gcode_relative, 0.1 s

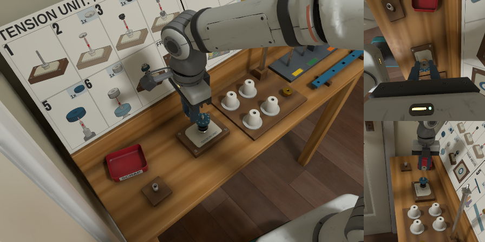R 456 208 125, 0 -1 -100, 100 9 0, 24. Camera 53 379 676, 56 -21 -80, -41 -91 -6

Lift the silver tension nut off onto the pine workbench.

G91 G1 X-0.4 Y14.4 Z-9.1 A0.1 B-0.1 C0.6 S12.7
